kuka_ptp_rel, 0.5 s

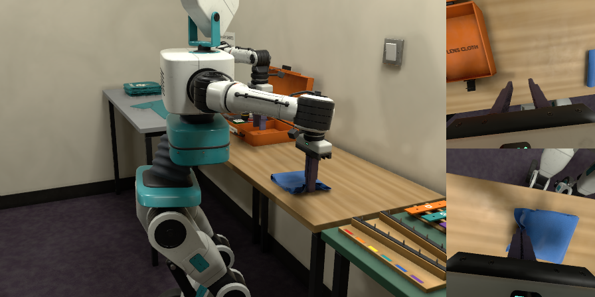R joints 87 52 -100 122 -97 78 58, 372 -190 14, 0 5 -100, -21 98 5, 3. L joints 98 60 -90 136 98 -92 88, 313 212 118, 1 0 -100, 20 -98 0, 44. Torso joints 296. Base. Camera -155 -1478 576, 18 94 -30, 98 -19 -1

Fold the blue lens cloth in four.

R: PTP_REL {A1 2.34, A2 -1.82, A3 1.86, A4 0.66, A5 2.96, A6 3.21, A7 2.29}
R: GRIP(0.0)
L: PTP_REL {A1 -0.01, A2 0.09, A3 -0.01, A4 0.07, A5 -0.03, A6 0.03, A7 -0.02}
